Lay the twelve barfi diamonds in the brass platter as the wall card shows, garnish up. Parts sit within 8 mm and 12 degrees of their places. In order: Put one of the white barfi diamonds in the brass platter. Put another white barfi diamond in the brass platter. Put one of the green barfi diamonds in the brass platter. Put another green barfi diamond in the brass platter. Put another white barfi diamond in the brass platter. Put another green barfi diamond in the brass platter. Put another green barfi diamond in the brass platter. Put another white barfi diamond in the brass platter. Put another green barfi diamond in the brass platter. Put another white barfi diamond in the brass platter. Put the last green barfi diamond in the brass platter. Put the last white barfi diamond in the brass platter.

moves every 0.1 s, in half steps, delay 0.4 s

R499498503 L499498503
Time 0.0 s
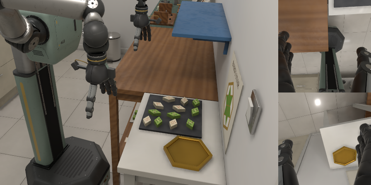C532 R464624438499600501534500594126t500425645i523574647m500574647r477574647e390540452 L501619564500600501466501406126t500576645i523426647m500426647r477426647e478534635

hold
R496496502
R492494497499502498500
R491492493
R486490488498502496500
R485488485498502496500
R482488482500504496500
R478486479500506494500e476498499
R475486476498506494500
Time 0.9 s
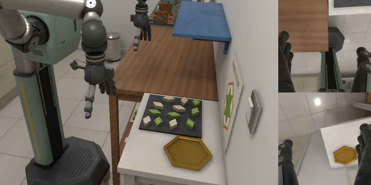C532 R463624437500600501535500594126t500425645i523574647m500574647r477574647e388540451 L501619564500600501466501406126t500576645i523426647m500426647r477426647e478534635

R472484475500504494500
R470486474500504494500
R464488472499506492500e460506493
R463490474501506491500e458508494
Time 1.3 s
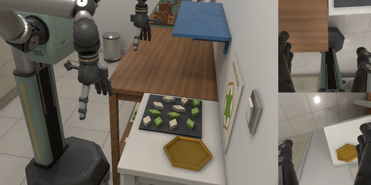C532 R459622433504600500538498593126t500425645i523574647m500574647r477574647e383540450 L501619564500600501466501406126t500576645i523426647m500426647r477426647e478534635

R463490474502506490500e456512494 L497500503
R462494472502506490500
R461496475502506490500
R460500478502506490500
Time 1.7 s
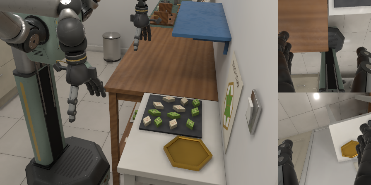C532 R453619426509600500541497591126t500425645i523574647m500574647r477574647e374542449 L501619564500600501466501406126t500576645i523426647m500426647r477426647e478534635

R464506480504504490500e454526493
R467510483504502490500
R469514487505500487500
R473518492505500487500
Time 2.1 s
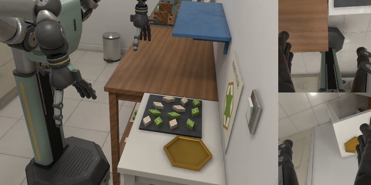C532 R445618420517599501545491589126t500425645i523574647m500574647r477574647e363546447 L501619564500600501466501406126t500576645i523426647m500426647r477426647e478534635

R480522498506498489500
R487524501508498488500
R494528507507496486500
R504528514507492486500e481554486
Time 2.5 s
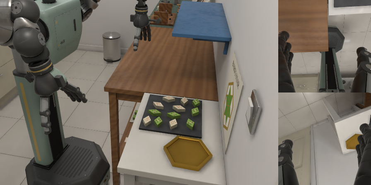C532 R438620415525597504545484588126t500425645i523574647m500574647r477574647e352554445 L501619564500600501466501406126t500576645i523426647m500426647r477426647e478534635

R510528520507490486500e491558484
R518528523505488487500e495562483
R527526528505486487500e508558482
R536522535505484487500e514556481
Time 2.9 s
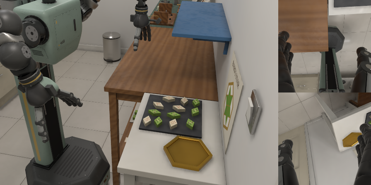C532 R435626414535593510542475587126t500425645i523574647m500574647r477574647e344565442 L501619564500600501466501406126t500576645i523426647m500426647r477426647e478534635

R543520541503482486500e518558482
R549514545501480487500e531556481
R553508549501478487500e537550480
R557504554499474487500e544544482
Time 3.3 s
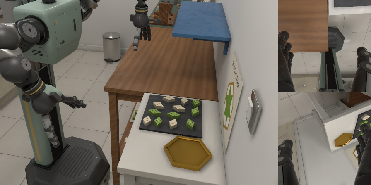C532 R439632419543588518531466589126t500425645i523574647m500574647r477574647e343578439 L501619564500600501466501406126t500576645i523426647m500426647r477426647e478534635

R561496557496474486500e550536484
R562492561495474487500e552532485
R560486562493474488500e559520486 Le503500497
R558484562494474490500e562510487 Le503504497
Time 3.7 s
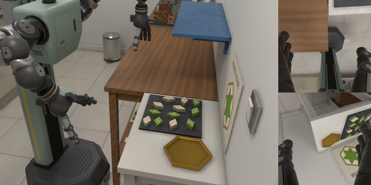C532 R450636428548583527514462592126t500425645i523574647m500574647r477574647e348589435 L501619564500600501466501406126t500576645i523426647m500426647r477426647e478534635

R557482563492474492500e565504490
R549486562493476499500e569494493
R540494559495482504500e563484495
R531498554497488508500e558480498
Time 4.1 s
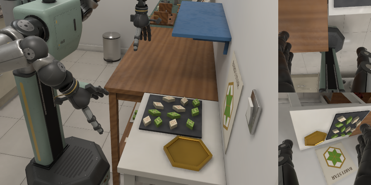C532 R463635440549580534493465593126t500425645i523574647m500574647r477574647e358595432 L501619564500600501466501406126t500576645i523426647m500426647r477426647e478534635

R522504547498492512500e552476500
R514508540501496517500e554470504
R509510531500500520500e552466506
R505510522497504523500e549458508
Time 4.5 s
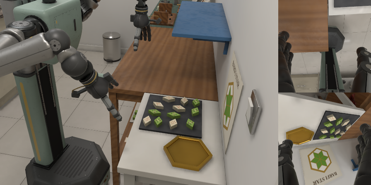C532 R474633453544581539476469592126t500425645i523574647m500574647r477574647e372594430 L501619564500600501466501406126t500576645i523426647m500426647r477426647e478534635

R500510515494506522500e543456510
R496506506491508521500e538454512
R493502499491510521500e532448515
R490496491491512519500e528448516
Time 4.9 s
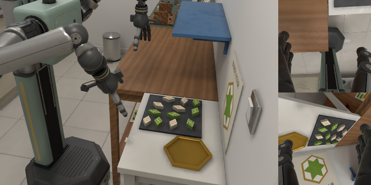C532 R478635461533585540476466591126t500425645i523574647m500574647r477574647e383588431 L501619564500600501466501406126t500576645i523426647m500426647r477426647e478534635

R488494486488512518500e524454516
R488492481487514516500e523452519
R486488476487514516500e519450520
R484486472486516514500e513452521
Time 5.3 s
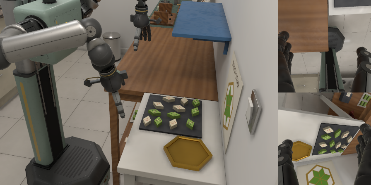C532 R478637462521592535487467594126t500425645i523574647m500574647r477574647e390578433 L501619564500600501466501406126t500576645i523426647m500426647r477426647e478534635

R481484471486516512500e510454520
R481480469485516511500e507454521
R481478469487516510500e507458521
R481478469489516509500e504464520
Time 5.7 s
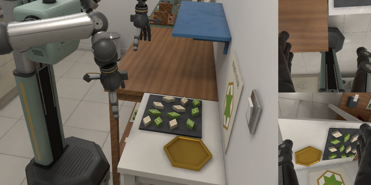C532 R475636458511596525500475597126t500425645i523574647m500574647r477574647e393567437 L501619564500600501466501406126t500576645i523426647m500426647r477426647e478534635

R481478471488516507500e503466518
R481478471490516506500e501468517
R481478475492514506500e501472517
R482480477491512504500e501474517
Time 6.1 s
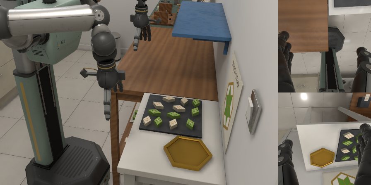C532 R471633450505599515514485598126t500425645i523574647m500574647r477574647e394558441 L501619564500600501466501406126t500576645i523426647m500426647r477426647e478534635

R483482481491510504500e502478514
R487484484493510503500e503482512
R488486488494508502500e502486510
R490490491496506502500e503490507
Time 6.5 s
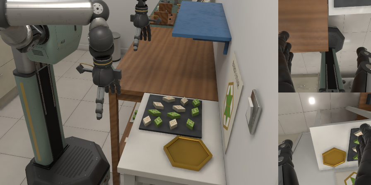C532 R468628444502600507526493596126t500425645i523574647m500574647r477574647e393551444 L501619564500600501466501406126t500576645i523426647m500426647r477426647e478534635

R494492496
R496496500498502501500
hold
hold
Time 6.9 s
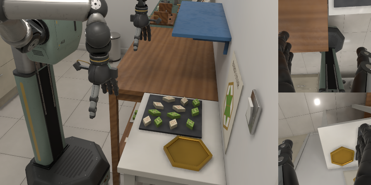C532 R465626439500600502533498595126t500425645i523574647m500574647r477574647e391547446 L501619564500600501466501406126t500576645i523426647m500426647r477426647e478534635

R499496503
hold
Ri500501500r500501500
Ri500508497r500508497
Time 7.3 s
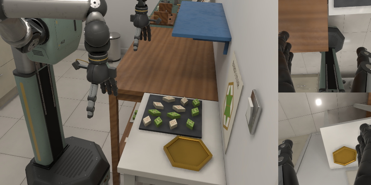C532 R464625438499600501534500594126t500425645i523574647m500574647r477574647e391547447 L501619564500600501466501406126t500576645i523426647m500426647r477426647e478534635

Ri500514493r500514493
Ri500519489r500519489
Ri500515491r500515491
Ri500513491r500513491
Ri500510492r500510492
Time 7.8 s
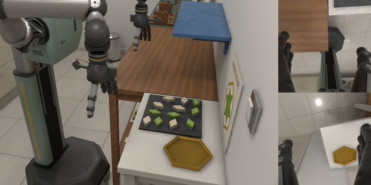C532 R464625438499600501534500594126t500425645i523578645m500574647r477578645e391547447 L501619564500600501466501406126t500576645i523426647m500426647r477426647e478534635

Ri500507494
hold
B500499502
B500494509
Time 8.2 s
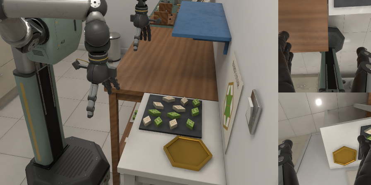C532 R464625438499600501534500594126t500424645i523597634m500574647r477597634e391547447 L501619564500600501466501406126t500576645i523426647m500426647r477426647e478534635

B501486521
B502478533
B503471545
B503465554
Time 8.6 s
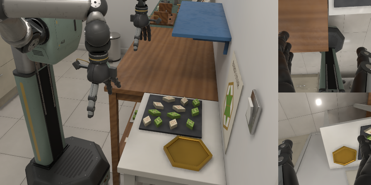C532 R465625438499600501534500594126t500424645i523602629m500574647r477602629e391547447 L501619564500600501467501406126t500576645i523426647m500426647r477426647e478534635

B504459563
B505455569
B505453574
B506451577
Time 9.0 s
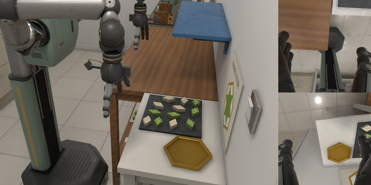C532 R477624439499600501523500597126t500424645i523602629m500574647r477602629e401547440 L500619568500600501477501403126t500576645i523426647m500426647r477426647e470534635

B506450578
B506451576
B505454572
B505458566
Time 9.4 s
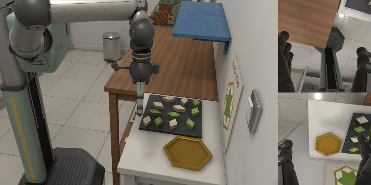C532 R500625443499600500502500600126t500424645i523602629m500574647r477602629e425547429 L495619574500600501498501400126t500576645i523426647m500426647r477426647e453534634

B504462559
B503469548
B502475540
R496498502 B501484526
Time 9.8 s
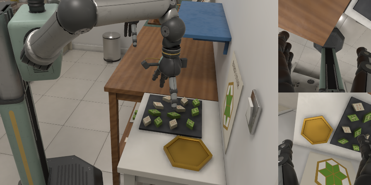C532 R524625452499600500480500598126t500424645i523602629m500574647r477602629e454547422 L489619579500600501521501402126t500576645i523426647m500426647r477426647e435534628

B500491514
hold
hold
hold
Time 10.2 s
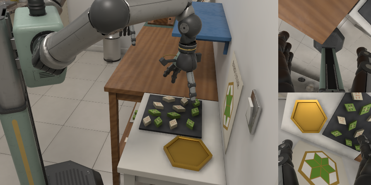C532 R537625461499600500466500594126t500424645i523602629m500574647r477602629e474547421 L485619581500600501534501406126t500576645i523426647m500426647r477426647e423534622

hold
hold
hold
hold
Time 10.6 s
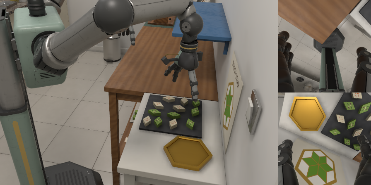C532 R538625462499600500465500594126t500424645i523602629m500574647r477602629e477547421 L484619582500600501535501406126t500576645i523426647m500426647r477426647e421534621

hold
R493502505500498500500t500502500m500499500
R490506506500496500500t500505500m500495500
R485512511500494500500t500508500m500492500
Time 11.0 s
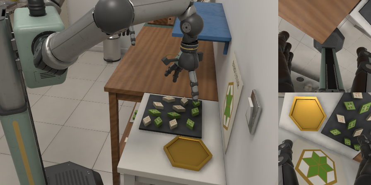C532 R538625462499600500465500594126t500424645i523602629m500574647r477602629e477547421 L485619582500600501535501406126t500576645i523426647m500426647r477426647e421534621

R478518516500494500500t500510500m500490500
R472522520499494498500t500510500m500490500
R469526524499492498500t500509500m500490500
R469526524500492500500t500507499m500489499
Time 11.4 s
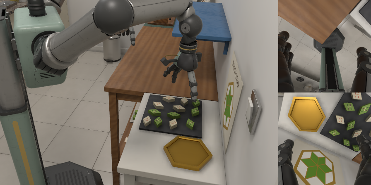C532 R537626463499600500463499593124t500428645i523602629m500570647r477602629e477547421 L485619582500600501535501406126t500576645i523426647m500426647r477426647e421534621

R467528525500492500500t500506499m500489499
R468528526502492499500t500506500m500489500
R467528525502492499500t500507500m500490497
R468528522500494500500t500508500m500489492
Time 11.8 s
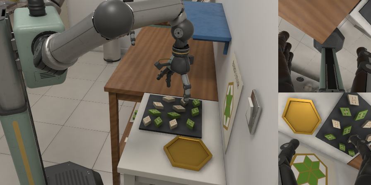C532 R532632467499600499458500591100t500439646i523602629m500557647r477602629e477549419 L485619582500600501535501406126t500576645i523426647m500426647r477426647e421534621

R469528524500492500500t500509500m500489488e507504506
R469528524500492500500t500509497m500490487e507502506
R469530524500492500500t500509494m500490492e509506507
R469532524500492500500t500509491m500491496e511508506
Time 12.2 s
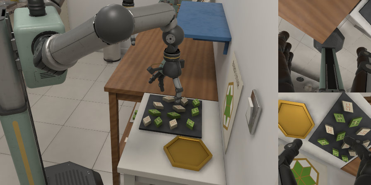C532 R525638472500600500453500588079t500446645i523602629m500543645r477602629e478552417 L485619582500600501535501406126t500576645i523426647m500426647r477426647e421534621

R471532523502492499500t500509489m500497499e512510508
R472532522502492499500t500509489m500497500
R472534520501494502500t500509492m500498500
R474534520500494500500t500508496e521520509
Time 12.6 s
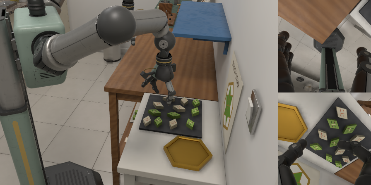C532 R519645477500600499448500586055t500457642i523602629m500529631r477602629e479553418 L485619582500600501535501406126t500576645i523426647m500426647r477426647e421534621

R475536519500492500500t500504501e523530503
R476538516502492499500t500499503i500498502m500492497r500498502
R478540516502492499500t500503500i500501500m500499500r500501500
R480542515500492500500e522524510
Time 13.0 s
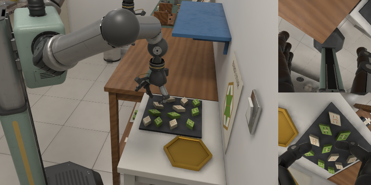C532 R513652482499600499444500583039t500469629i523602629m500525631r477602629e482555419 L485619582500600501535501406126t500576645i523426647m500426647r477426647e421534621

R483542511500492500500e524534510
R487544510500492500500
R490544506500492500500
R493536505500492500500e516528506
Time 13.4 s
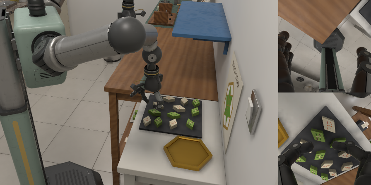C532 R509661485500600500439500579032t500472630i523603629m500522630r477603629e486560420 L485619582500600501535501406126t500576645i523426647m500426647r477426647e421534621

R495530504502494499500e513536499
R496522502501494497500e509526501
R497512499e505514502
R498504501500498500500
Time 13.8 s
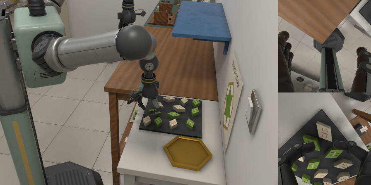C532 R507671487499600499434500575032t500474629i523602630m500524631r477602630e490566423 L485619582500600501535501406126t500576645i523426647m500426647r477426647e421534621

R498500501
hold
hold
hold
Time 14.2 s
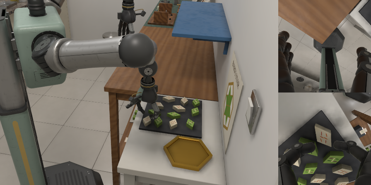C532 R506675487500600500432500573032t500474629i523602630m500524631r477602630e492572422 L485619582500600501535501406126t500576645i523426647m500426647r477426647e421534621

hold
R496496502
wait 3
R497514497
R496528495
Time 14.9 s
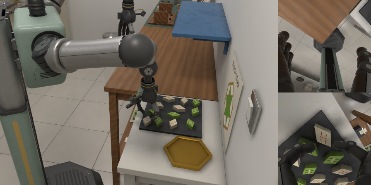C532 R506675487500600500432500573032t500474629i523602630m500524631r477602630e492572422 L485619582500600501535501406126t500576645i523426647m500426647r477426647e421534621

R497528497
R497516499
hold
R498500501
Rm500498500
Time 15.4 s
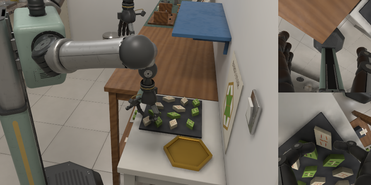C532 R506679486500600500432500573032t500474629i523602630m500524631r477602630e493574422 L485619582500600501535501406126t500576645i523426647m500426647r477426647e421534621

Rt500504500m500495500
Rm500495500
Rt500504500m500495500
Rt500500499m500499499
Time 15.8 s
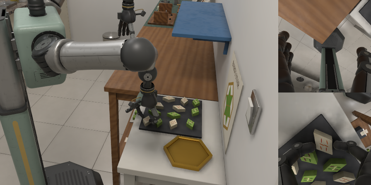C532 R506681486500600500432500573032t500474629i523602630m500524631r477602630e493575423 L485619582500600501535501406126t500576645i523426647m500426647r477426647e421534621

Rt500501499i500499501m500496498r500499501
R498498501i500497503r500497503
R498490501t500502499i500495504m500496499r500495504
R499478498t500503499i500495504r500495504
R507466491i500496503r500496503
R519462479500498500500i500496503m500496499r500496503
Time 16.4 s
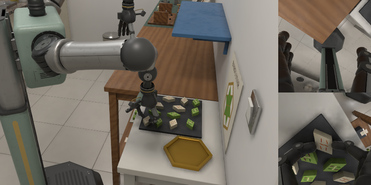C532 R506681486500600500432500573026t500476629i523601631m500519630r477601631e493575423 L485619582500600501535501406126t500576645i523426647m500426647r477426647e421534621

R544466456i500496503r500496503e477490471
R565478436e475496467
R576486427
R579490424
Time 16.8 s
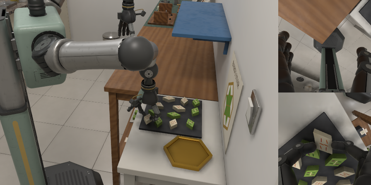C532 R508676485500600500431500573025t500476629i523596635m500519631r477596635e492573421 L485619582500600501535501406126t500576645i523426647m500426647r477426647e421534621

R577494425497498499500
R578494427
R578496427e503500503
R576498427
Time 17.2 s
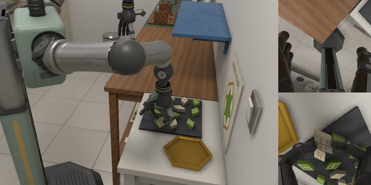C532 R522672471500600501431499572025t500476629i523592638m500519631r477592638e486573413 L485619582500600501535501406126t500576645i523426647m500426647r477426647e421534621

R578498427499498498500e514512514
R572502429e518516518
R563504439
R549506451
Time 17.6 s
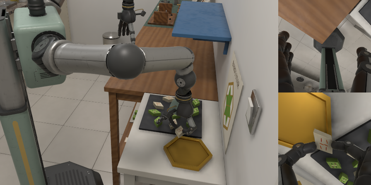C532 R539671454500600500430500572025t500476629i523592638m500519631r477592638e485575411 L485619582500600501535501406126t500576645i523426647m500426647r477426647e421534621

R529508471
R514510486
R505506496
hold
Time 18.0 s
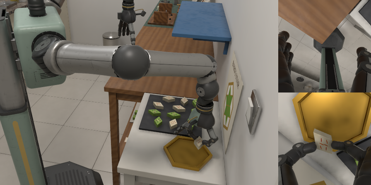C532 R555673440500600501430499571025t500476629i523592638m500519631r477592638e488577414 L485619582500600501535501406126t500576645i523426647m500426647r477426647e421534621

hold
hold
hold
R496508502
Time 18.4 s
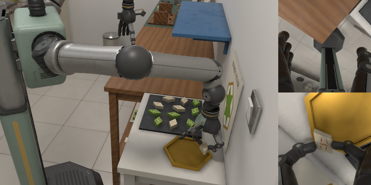C532 R558675437500600500430500571025t500476629i523592638m500519631r477592638e490578417 L485619582500600501535501406126t500576645i523426647m500426647r477426647e421534621

R496518502
R496522502e509520505
R496520502e508522503
R496516502e505518502
R498510501t500502499i500499500m500497498r500499500e506516504
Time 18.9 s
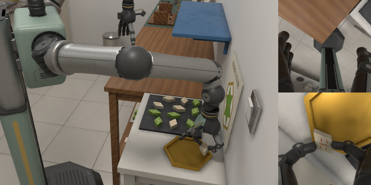C532 R558676437500600500430500571025t500476629i523592638m500519631r477592638e490578417 L485619582500600501535501406126t500576645i523426647m500426647r477426647e421534621

R496504502t500501500m500499500
R496500502500500500500t500499500i500501500m500501500r500501500
hold
Rt500498500m500502500
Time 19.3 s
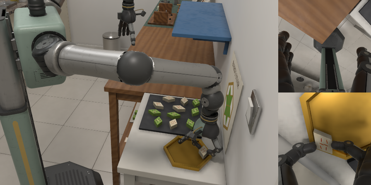C532 R558681437500600500430500571025t500476629i523592638m500519631r477592638e491582416 L485619582500600501535501406126t500576645i523426647m500426647r477426647e421534621

Rt500498500i500501499m500503500r500501499
Rt500498500i500505496m500504500r500505496
R498496501t500499500i500507494r500507494
Ri500507494r500507494
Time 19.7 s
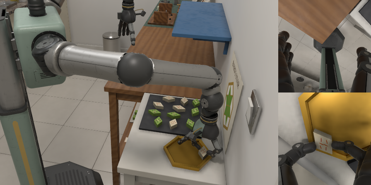C532 R558682437500600500430500571027t500476629i523593637m500520631r477593637e491583416 L485619582500600501535501406126t500576645i523426647m500426647r477426647e421534621

Ri500506495r500505495
Rr500504497
hold
hold
R495486504500494500500
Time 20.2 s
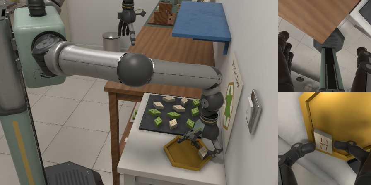C532 R558681437500600500430500571032t500474629i523598633m500524631r477598633e491583416 L485619582500600501535501406126t500576645i523426647m500426647r477426647e421534621

R491474510500486500500
R483470531500476500500
R473472555500470500500
R461474579498468501500
